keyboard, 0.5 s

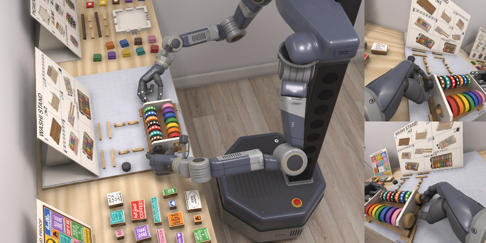R -138 1430 1312, 17 58 -80, -98 0 -20, 30, tips 15 24 124, 24 69 125, 7 69 125, -10 40 66, -21 39 60. L -108 1428 1062, -13 53 84, 97 -8 21, 25, tips 15 -19 124, 15 -74 126, 7 -43 69, -10 -41 59, -22 -40 53. Base. Camera 1476, -1 77 64, 100 2 0

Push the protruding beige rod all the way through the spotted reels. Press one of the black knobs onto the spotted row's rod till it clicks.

L> d1 s9 middle 0 -1 3 ring 0 1 3 little 1 2 5
